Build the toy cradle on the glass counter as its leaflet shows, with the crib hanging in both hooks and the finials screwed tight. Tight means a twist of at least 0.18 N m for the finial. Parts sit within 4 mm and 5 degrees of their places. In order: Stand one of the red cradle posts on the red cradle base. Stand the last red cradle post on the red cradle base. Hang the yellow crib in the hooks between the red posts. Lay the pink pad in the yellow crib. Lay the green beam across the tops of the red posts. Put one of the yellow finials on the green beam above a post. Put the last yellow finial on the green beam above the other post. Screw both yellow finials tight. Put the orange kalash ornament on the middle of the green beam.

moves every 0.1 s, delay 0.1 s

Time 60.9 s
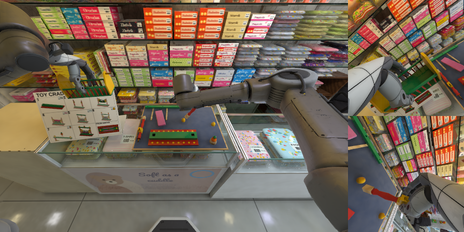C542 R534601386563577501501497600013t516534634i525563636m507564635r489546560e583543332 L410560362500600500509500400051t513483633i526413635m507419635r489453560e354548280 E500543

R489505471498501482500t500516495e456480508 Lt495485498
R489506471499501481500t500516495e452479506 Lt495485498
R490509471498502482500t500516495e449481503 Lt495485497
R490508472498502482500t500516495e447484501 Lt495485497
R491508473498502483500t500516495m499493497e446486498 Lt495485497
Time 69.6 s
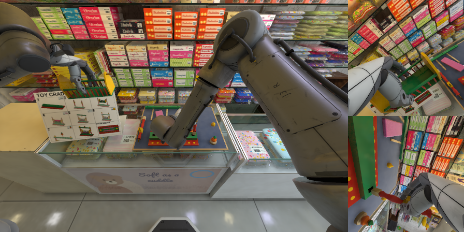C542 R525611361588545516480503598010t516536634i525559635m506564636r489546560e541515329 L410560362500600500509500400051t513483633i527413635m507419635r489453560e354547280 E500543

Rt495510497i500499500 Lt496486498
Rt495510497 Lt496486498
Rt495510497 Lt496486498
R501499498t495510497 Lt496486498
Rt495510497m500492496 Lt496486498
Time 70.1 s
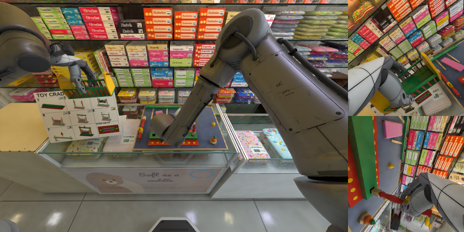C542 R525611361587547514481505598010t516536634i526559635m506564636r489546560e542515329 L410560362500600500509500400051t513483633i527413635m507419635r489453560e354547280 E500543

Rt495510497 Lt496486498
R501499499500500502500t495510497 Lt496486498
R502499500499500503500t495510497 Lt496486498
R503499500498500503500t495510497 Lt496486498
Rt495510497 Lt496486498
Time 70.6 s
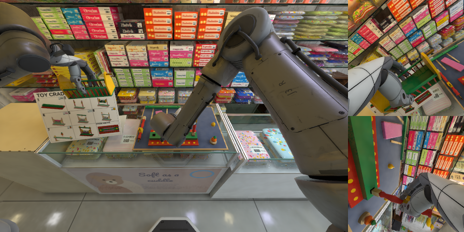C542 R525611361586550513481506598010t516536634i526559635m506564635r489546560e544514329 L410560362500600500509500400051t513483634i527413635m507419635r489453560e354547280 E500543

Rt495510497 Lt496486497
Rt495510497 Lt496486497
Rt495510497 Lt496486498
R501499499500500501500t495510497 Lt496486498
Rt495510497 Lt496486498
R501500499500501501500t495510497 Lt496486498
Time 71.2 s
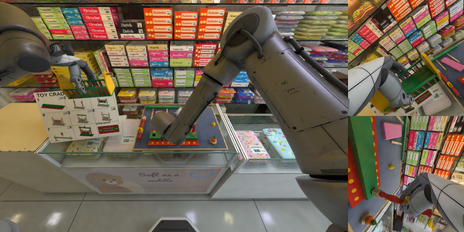C542 R525611361585551513481506598010t516536634i526559635m506564635r489546560e545514329 L410560362500600500509500400051t513483633i527413635m507419635r489453560e354547280 E500543

R501502499t495510497 Lt496486498
R501503499t495510497 Lt496486498
R501503499t495510497 Lt496486498
R501503499t495510497 Lt496486498
Rt495510497 Lt496486498
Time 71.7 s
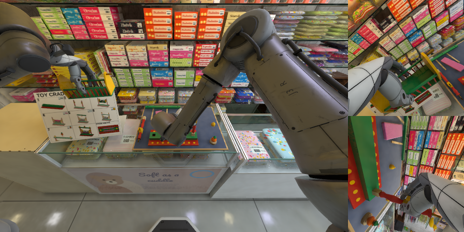C542 R525613361585551512482506598010t516536634i526559635m506564635r489546560e544516330 L410560362500600500509500400051t513483633i527413635m507419635r489453560e354547280 E500543

Rt495510497 Lt496486498
Rt495510497 Lt496486498
Rt495510497 Lt496486498
R501500499t495510497 Lt496486498
R501504499t495510497 Lt496486498
R501507498t495510497e495506501 Lt496486498
R501508498500499500500t495510497 Lt496486498
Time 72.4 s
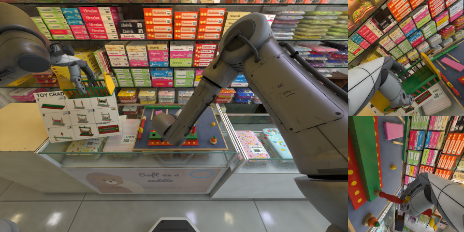C542 R525615361585551512482506598010t516536634i526559635m506564635r489546560e544517330 L410560362500600500509500400051t513483634i527413635m507419635r489453560e354547280 E500543

R501506498t495510497 Lt496486497
R501503498t495510497 Lt496486497
R501500499t495510497 Lt496486498
Rt495511496m500491496 Lt496486498
Rt495512496i500499499 Lt496486498
Rt497507498i500499500m500495498 Lt496486498
Rt500501500i500500501m500499500 Lt496486498
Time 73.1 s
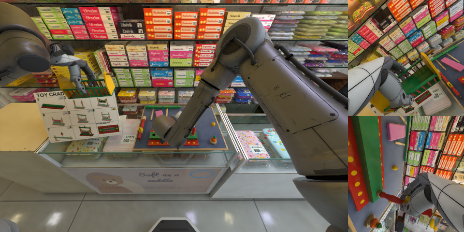C542 R525617361585551513481506598010t516535634i526559635m506564635r489546560e543518331 L410560362500600500509500400051t513483633i527413635m507419635r489453560e354547280 E500543

Rt500499500i500501500m500501500 Lt496486498
Lt496486498
Rt500499500i500502500m500501500 Lt496486498
Rt500499500i500502500m500501500 Lt496486498
Rt499496500i500505500m500505500 Lt496486498
Rt499492500i500511500m500508499r500498505 Lt496486498
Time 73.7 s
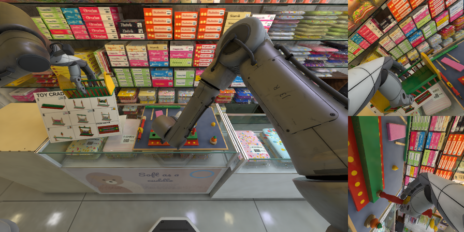C542 R525617361585551513481506598016t516532634i526562635m506567636r489546560e543518331 L410560362500600500509500400051t513483634i527413635m507419635r489453560e354547280 E500543

Rt498490500i500515500m500510499 Lt496486498
Rt498490500i500514500m500509500r500499506 Lt496486498
Rt499495500r500499506 Lt496486498
Rt500499500r500499505 Lt496486498
Rr500499503 Lt496486498
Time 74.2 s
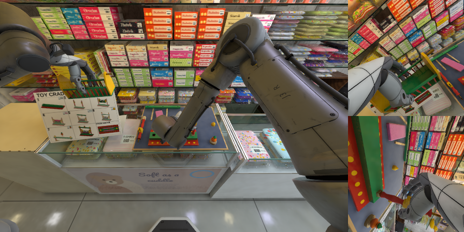C542 R525617361585551513481506598042t514521634i526580635m506579635r489544570e543518330 L410560362500600500509500400051t513483634i527413635m507419635r489453560e354547280 E500543

Rr500500502 Lt496486498
R499497498 Lt496486498
R494491497 Lt497486498
R487485497 Lt497486498
R480479496 Lt497486498
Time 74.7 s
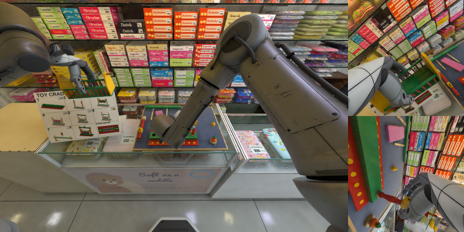C542 R522614361585551513481506598041t514522634i526580635m506579635r489544571e541516330 L410560362500600500509500400051t513483634i527413635m507419635r489453560e354547280 E500543

R476478496500498500500t500503500i500498500m500497500 Lt497486498
R473485497499494501500t501504500i500496500m500496500 Lt497486498
R472494500498489502500e489496496 Lt497486498
R473503502498485502500t500504499i500499500e491501498 Lt497486498
R473508503497483503500t500499500e494505500 Lt497486498
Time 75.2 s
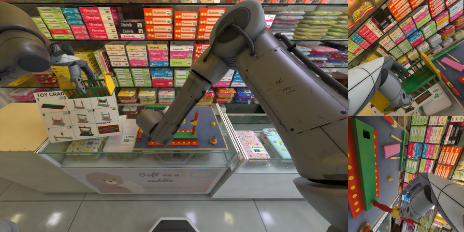C542 R507608361581553524466508594033t515526634i526576635m506575635r489544571e536512327 L410560362500600500509500400051t513483634i527413635m507419635r489453560e354547280 E500543

R472510503496483504500t500501500i500499500m500499500 Lt497486498
R472510503497483504500t500507499i499496500m500496499r500500498 Lt497486498
R472510503497482504500t501515497i499493499m500493498r500500497 Lt497486498
R473510503496482504500t500499500i500501500m500501500r500500501 Lt497486498
R473510504497482504500t499493501r500500502e501508503 Lt497486498
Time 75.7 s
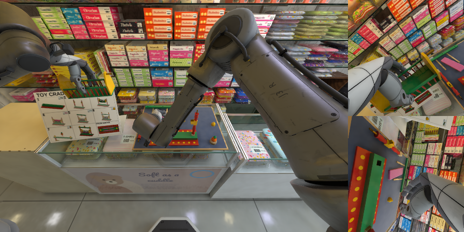C542 R490614364567560544438512577020t516535632i525572635m506571634r489543570e535516328 L410560362500600500509500400051t513483634i527413635m507419635r489453560e354547280 E500543

R473510504497482504500t498491502i501503501 Lt497486498
R472510503496482504500 Lt497486498
R472510504496482504500 Lt497486498
R473510504497482504500e505512505 Lt497486498
R474510504497481504500e506513505 Lt497486498
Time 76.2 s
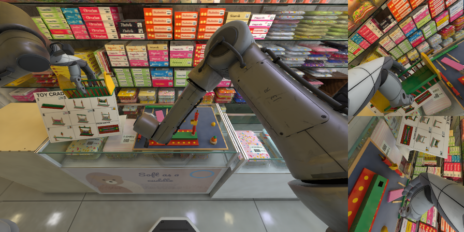C542 R473620367546566559415511552033t514526634i526575636m506575635r489544571e535521330 L410560362500600500509500400051t513483634i527413635m507419635r489453560e354547280 E500543

R473510505496481504500e508516506 Lt497486498
R473510505496482504500e508518506 Lt497486498
R473510505496482504500e507520506 Lt497486498
R473510505496482504500e507522506 Lt497486498
R473510505497482504500e508524506 Lt497486498i499510499
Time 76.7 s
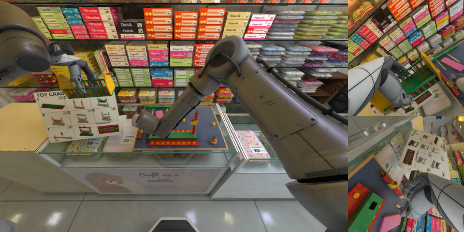C542 R456626371520573565403509520033t514526634i526575636m506575635r489544571e538529332 L410560362500600500509500400051t513483634i527413635m507419635r489453560e354547280 E500543

R477509504497483504500e506524505 Lt497486498
R482507504497487503500 Lt497486498
R489505502498491502500 Lt497486497i500510499
R496502500 Lt497486497
Lt497486498
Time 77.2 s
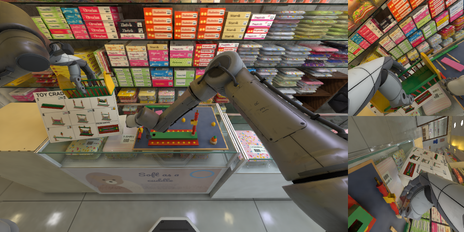C542 R446630372505576565400506500033t514526634i526575636m506575635r489544571e539536333 L410560362500600500509500400050t513483633i526413635m507419635r489453560e354547280 E500543

R501499499500500501500 Lt497486498
Lt497486498
R501505498 Lt497486498
R500517497500500499500 Lt497486498
R499524497500500498500 Lt497486498
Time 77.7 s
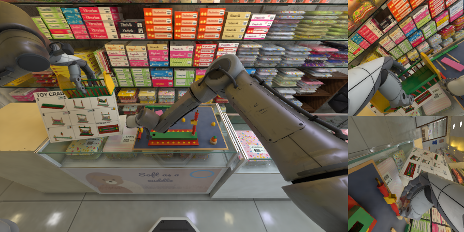C542 R446633372505576565400506500033t514526634i526575636m506575635r489544571e539540334 L410560362500600500509500400050t513483633i526413635m507419635r489453560e354547280 E500543

R499522498 Lt497486498
R500518498 Lt497486498
R502515499500499500500 Lt497486498
R502511499 Lt497486498
R501505499 Lt497486498
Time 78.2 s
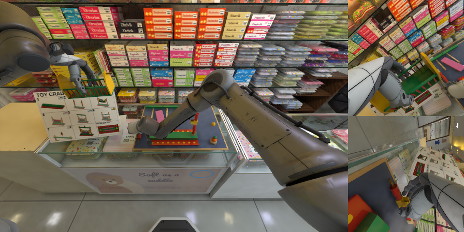C542 R445643372505576565400507499032t514526634i526574635m506575635r489544571e538549334 L410560362500600500509500400050t513483633i526413635m507419635r489453560e354547280 E500543

Ri500501500 Lt497486498
Lt497486498
Rt501504500i501497500m500498500 Lt497486498
Rt501506500i501496500m500496500 Lt497486498
Rm500496500 Lt497486498
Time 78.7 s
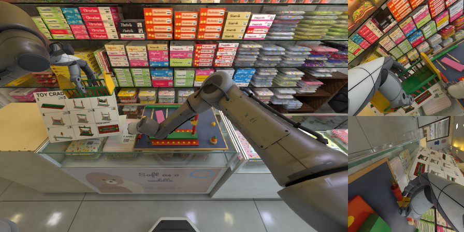C542 R445643372505576565400507499027t515529634i525573635m506573635r489544571e538550334 L410560362500600500509500400050t513483633i526413635m507419635r489453560e354547280 E500543

Rt501504500i500495500m500496500 Lt497486498
Rt501504500m500496500 Lt497486498
Rt501504500i500496500m500496500 Lt497486498
Rt501504500i501495500m500496500 Lt497486498
Rt500499500i501495500m500496500 Lt497486498
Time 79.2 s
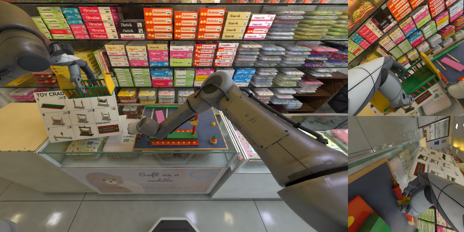C542 R445643372505576565400507499016t516535634i525567635m506567635r489544571e538550334 L410560362500600500509500400050t513483633i526413635m507419635r489453560e354547280 E500543

Rt500499500i500495500m500501500 Lt497486498
Rt501507498i500498499m500498499r500500499 Lt497486498
Rt502516496i499497499m500495498r500500497 Lt497486498
Rt502520494i499494498m500492497 Lt497486498
Rt502518495i499493498r500500497 Lt497486498
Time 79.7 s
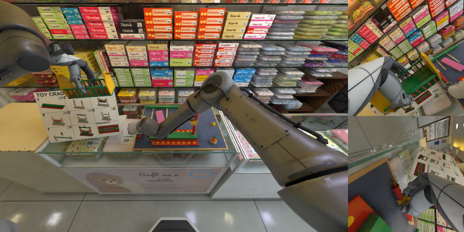C542 R445643372505576565400507499013t516536634i525565636m507566635r489544569e538550334 L410560362500600500509500400050t513483633i526413635m507419635r489453560e354547280 E500543

Rt502517494i499492497m500491496r500500497 Lt497486498
Rt502517494r500500497 Lt497486498
Rt501517494r500501497 Lt497486498
Rt501517495m499492497r500501497 Lt497486498
R502497499t502517495r500501497 Lt497486498
R502489499t502517495r500501497e497488500 Lt497486498
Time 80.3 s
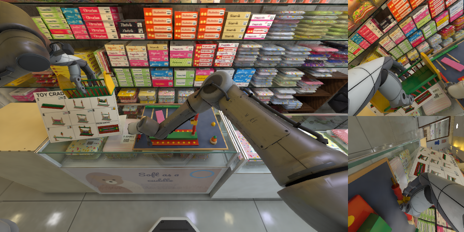C542 R445643372505576565400507499013t516536634i525565635m507566635r489545564e538549334 L410560362500600500509500400050t513483633i526413635m507419635r489453560e354547280 E500543

R502478499500501501500t501514495i499493498m500493497e497478499 Lt497486498
R502468497498503503500t501512497i499495499m500494498r500501498e504475500 Lt497486498
R503466496497505505500t501512496r500501499 Lt497486498
R505473496496507507500t501513496i499494498 Lt497486498
R506482495494509509500t501514495i499493497m499492496 Lt497486498
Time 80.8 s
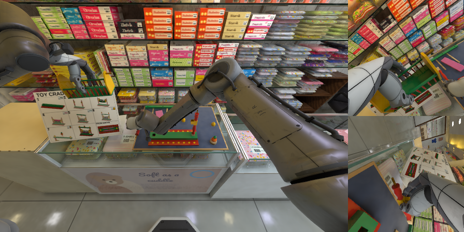C542 R446631371504578562400502504013t516536634i525566636m507566635r489546560e542539334 L410560362500600500509500400050t513483633i526413635m507419635r489453560e354547280 E500543

R507487496494509510500t501512496i499493498m499493497 Lt497486498
R507490496495509510500t501512496i500494498 Lt497486498
R507490495494510510500t501514496 Lt497486498
R507490494494511511500t501512497m500494498 Lt497486498
R507491493494511512500t501512497e518513502 Lt497485498
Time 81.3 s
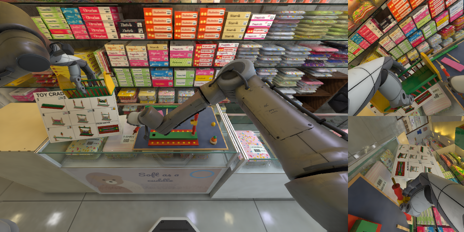C542 R449624368499585552404485524013t516536634i526565635m506566635r489546560e553543336 L410560362500600500509500400050t513483633i526413635m507419635r489453560e354547280 E500543

R508492493493511512500t501514496m500493497e518516501 Lt497485498
R508492494493512512500t501516495i498493498m500492497e517517500 Lt497486498
R508491494493512513500t501514495i499494498m500493497 Lt497486498
R508491493493512513500t501516495i499493498m499492497 Lt497486498
R508491493493512513500t502517494i499492497m499491496 Lt497486498
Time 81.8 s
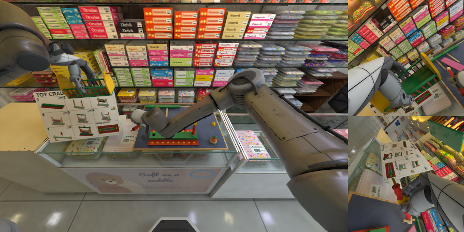C542 R452620365488590541418468547013t516536634i526565635m507566635r489546560e563552336 L410559362500600500509500400050t513483634i526413635m507419635r489453560e354547280 E500543

R508491493493512512500t502517494 Lt497486498
R509492493493511512500t502517494 Lt497486498
R508492493493511513500t502517495e514519496 Lt497486498
R508492494493512513500t502517495e511518496 Lt497486498
R508492493493512512500t502517495 Lt497486498
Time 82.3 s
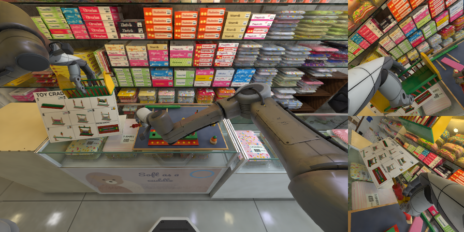C542 R456616361474591532440459568013t516536634i526565635m507566635r489546560e571563334 L410560362500600500509500400050t513483634i526413635m507419635r489453560e354547280 E500543

R509493492493512512500t502517494 Lt497486498
R509492493493512512500t502517494 Lt497486498
R508492493493512513500t502517494 Lt497486498
R508492493493512513500t502517494e506520494 Lt497486498
R508492493493512512500t502517495e505517495 Lt497486498
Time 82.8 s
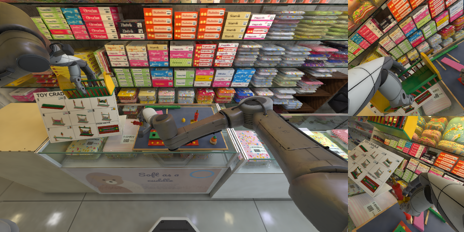C542 R459612358459587527468459585013t516536634i526565635m507566635r489546560e577574331 L410560362500600500509500400050t513483634i526413635m507419635r489453560e354547280 E500543

R508492493493512512500t502517495e504518494 Lt497486498
R508493493493512512500t502517494e504520493 Lt497486498
R508493492493511512500t502517494e503519493 Lt497486498
R508494492494510511500t502517494e502518493 Lt497486498
R506494494495509509500t502517494e500514495 Lt497485498
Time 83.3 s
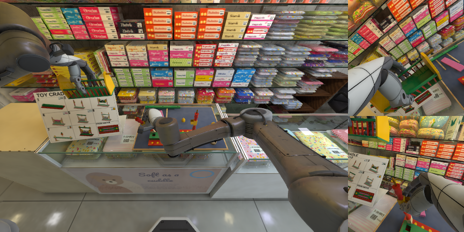C542 R463607354446580525496468595013t516536634i526565635m507566635r489546560e579584327 L410560362500600500509500400050t513483634i526413635m507419635r489453560e354547280 E500543

R504496496497506506500t502517494 Lt497485498
Rt502515495i499494498m500493497 Lt497486498
Rt501512497i499495499m500494498 Lt497486498
Rt501512497 Lt497486498
Rt501512497 Lt497486498
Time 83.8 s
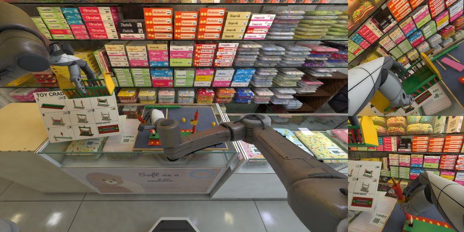C542 R464606353442577526506471596013t516536634i526565635m507566635r489546560e579586326 L410560362500600500509500400050t513483634i526413635m507419635r489453560e354547280 E500543

R501499499499499499500t501512496 Lt498485498
R501500499499498498500 Lt498485498
R500501500499498497500 Lt498486498
R500502500498498497500 Lt498486498
R500501500499498497500 Lt498486498
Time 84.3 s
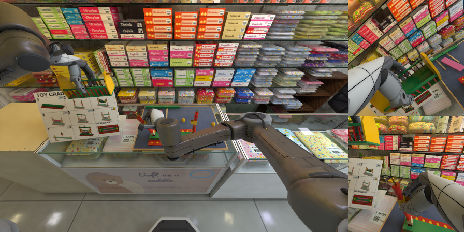C542 R463607354444579523502473596013t516536634i526565635m507566635r489546560e579584327 L410560362500600500509500400050t513483634i526413635m507419635r489453560e354547280 E500543

R501502499 Lt498486498
R501502498500499500500 Lt498486498
R500501497 Lt498486498
R499499497 Lt498486498
R499499497 Lt498486498
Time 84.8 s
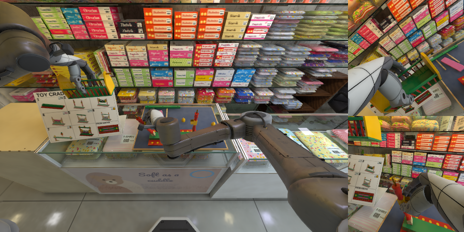C542 R463609353445581522500474597013t516536634i526565635m507566635r489546560e578584327 L410560362500600500509500400050t513483634i526413635m507419635r489453560e354547280 E500543

R499499497 Lt498486498
R499500496 Lt498486498
R501500498499500501500 Lt498486498
R505499502496500504500 Lt498486498
R509499506495500505500 Lt498486498
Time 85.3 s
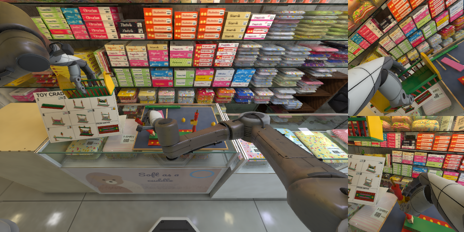C542 R463609353444580521500475597013t516536634i526565635m507566635r489546560e579585327 L410560362500600500509500400050t513483634i526413635m507419635r489453560e354547280 E500543

R510500507494500506500e515500496 Lt498486498
R508500505495500505500 Lt498485498
R504499502 Lt498485498
Lt498486498
Lt498486498
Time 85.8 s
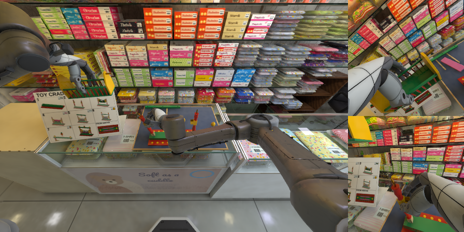C542 R465609355438577515501483598013t516536634i526565635m507566635r489546560e584585325 L410560362500600500509500400050t513483634i526413635m507419635r489453560e354547280 E500543

Lt498486498
R502499499499501501500 Lt498486498
R503499501498501502500 Lt498485498
R505499503497500504500 Lt498485498
R508500505495500505500 Lt498486498
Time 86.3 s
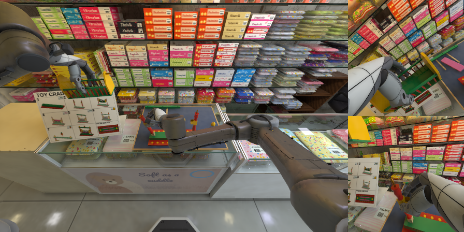C542 R466609356437576513503485599013t516536634i526565635m507566635r489546560e586586324 L410560362500600500509500400050t513483634i526413635m507419635r489453560e354547280 E500543

R509500506494501506500 Lt498486497
R509500507494501506500 Lt498486497
R508501507494501506500 Lt498486498
R509501507494501506500 Lt498486498
R509502506494500506500 Lt498486498
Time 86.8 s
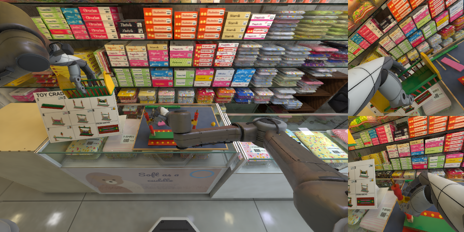C542 R469609360429570506505496600013t516536634i526565635m507566635r489546560e592588321 L410560362500600500509500400050t513483633i526413635m507419635r489453560e354547280 E500543

R507503504496500505500m499493497 Lt498485498
R505504502498500503500e505501497 Lt498485498
R502506500 Lt498486498
R501505499 Lt498486498
R501503498 Lt498486498
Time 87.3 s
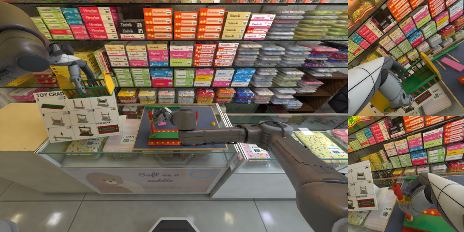C542 R471612362425566502505502600013t516536634i526565635m506566635r489546560e594590319 L410560362500600500509500400050t513483633i526413635m507419635r489453560e354547280 E500543

R501502498 Lt498486498
Lt498486498
Rt503513496i499494498m500493497 Lt498486498
Rt503515496m500492497 Lt498486498
Rt503517495i499493498m500491496 Lt498486498
Rt502509498i499496499m500495498 Lt498486498
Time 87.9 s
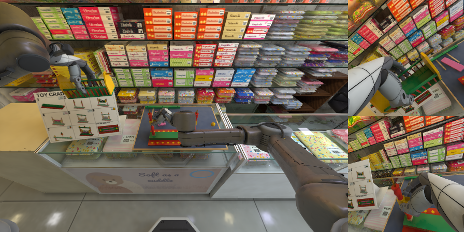C542 R471613362425566502505502600014t516535634i526565635m507566635r489546560e595591319 L410560362500600500509500400050t513483633i526413635m507419635r489453560e354547280 E500543

Rt500501500i500499500m500499500 Lt498486498
Rt500499500i500501500m499501500 Lt498486498
Lt498486498
Rt500500499i500501500m500501500 Lt498486498
R501499499t500499500i500501500m500501500 Lt498486498
Rt499496500i500504500m500505500 Lt498486498
Rt499492500i500508500m500508500r500498505 Lt498486498
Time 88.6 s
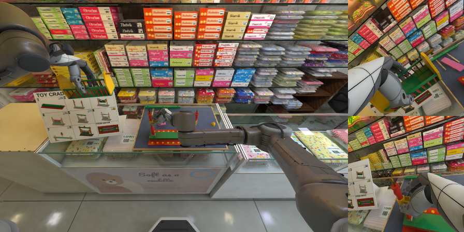C542 R471613362425566502505502600020t516533634i526568635m506569635r489546560e595591319 L410560362500600500509500400050t513483633i526413635m507419635r489453560e354547280 E500543

Rm500506500r500497507 Lt498486498
Rr500498507 Lt498486498
Rt500499500r500499505 Lt498486498
Rr500500504 Lt498486498
R503496499 L501493499t498486498
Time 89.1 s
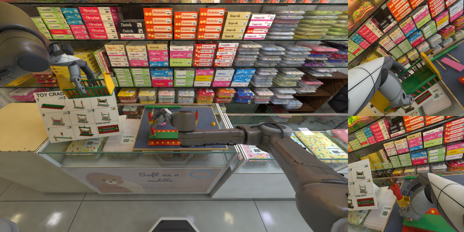C542 R471613362425566502505502600033t515526634i526575636m506575635r489543570e595591319 L410560362500600500509500400050t513483633i526413635m507419635r489453560e354547280 E500543

R507490499 L501482499t498486498
R513482499 L504470499t498485498
R519475498 L511460499t498485498
R523470498500500499500e520471502 L520460500499500500500t498486498e514476522
R526466500500500497500e521462503 L530472501499501501500t498486498e516476523
